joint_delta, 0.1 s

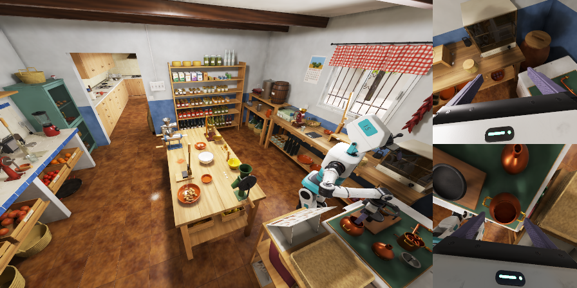R joints 132 81 -115 125 -76 100 -136, 331 -354 180, 0 0 -100, -1 -100 0, 112. L joints 7 147 55 126 -52 108 -64, 267 293 429, 35 61 -71, 86 -50 0, 128. Torso joints 372. Base. Camera 174 -1532 1172, -67 50 -55, 59 81 1

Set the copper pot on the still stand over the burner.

R475507490508474475492500
